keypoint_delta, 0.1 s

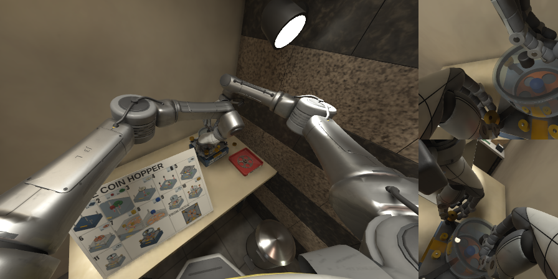R 22 482 589, -1 100 0, -92 -1 -39, 0, tips 18 46 132, 24 57 133, 6 60 134, -11 64 132. L -13 536 467, 0 100 0, 98 0 -21, 17, tips 16 -34 134, 25 -69 136, 6 -67 135, -11 -63 131. Base. Head -10 44. Camera 647, 0 70 72, 100 0 0

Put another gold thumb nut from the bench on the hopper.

R502517501508500501497501496t499496502i501504502m501502501r500500500 L500502502492500501509500497t500498499i500502499m500500499r500500500 B500500500 E500501
